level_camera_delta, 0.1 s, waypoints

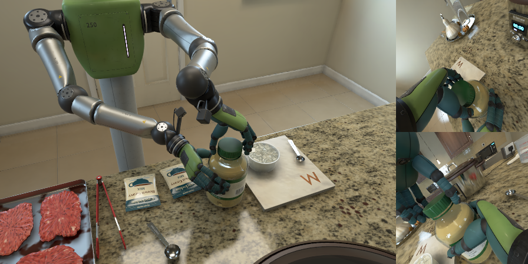R 77 593 599, 94 32 -7, -5 -6 -100, 96, tips 15 -15 122, 20 110 122, 2 104 126, -13 104 122, -28 95 107. L 86 516 598, -3 100 0, -100 -3 -8, 74, tips 15 -2 124, 21 -91 125, 4 -91 125, -13 -91 122, -27 -92 108. Camera 693, 0 61 80, 100 0 0

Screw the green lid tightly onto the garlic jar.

R500498500499500501495t500537503i501472507m503474499r501495501l500497501 L500500500500500500490t500496500i500505500m500504500r500504500l500505501
